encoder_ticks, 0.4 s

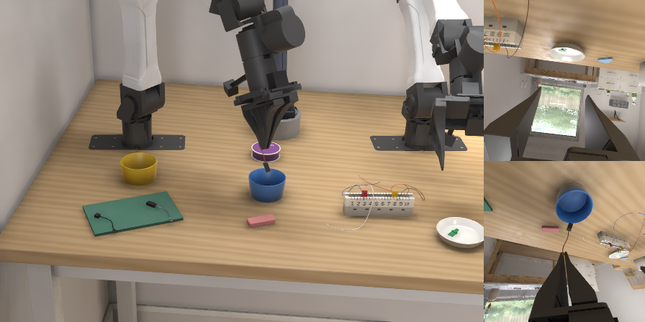R joints 48 -1 107 45 99 11, 307 -54 126, 44 25 -86, -56 83 -5, 4. L joints -6 -38 153 5 77 -11, 356 299 108, 86 -14 -48, 19 98 5, 75. Camera 1589 -167 775, -88 5 -47, 4 100 3
2595,2037,3263,2561,3180,2171,4,1980,1617,3786,2103,2921,1925,75

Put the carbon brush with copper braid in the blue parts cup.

2609,2043,3262,2553,3181,2174,0,1980,1617,3786,2103,2921,1925,75
